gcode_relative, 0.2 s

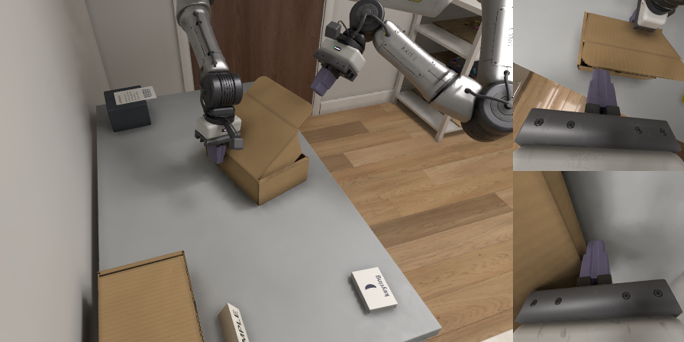R 583 -161 61, 16 -5 -99, 94 -30 17, 0. L 410 10 224, 68 -22 -70, -30 -95 0, 0. Base. Camera 1106 327 633, -62 -43 -66, -58 82 1

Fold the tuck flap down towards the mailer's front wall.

T1 G91 G1 X0.0 Y0.0 Z0.0 A0.0 B0.0 C0.0 S0.1
T2 G91 G1 X-13.7 Y-49.4 Z-0.9 A0.2 B0.6 C-0.2 S0.0
